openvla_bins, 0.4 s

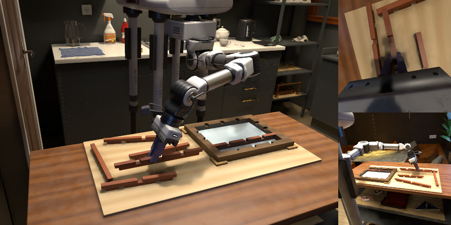R -50 139 895, -42 88 21, -38 -38 84, 13. Base. Camera 544, 3 -92 -40

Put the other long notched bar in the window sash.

164 98 154 128 128 128 1 128 128 128
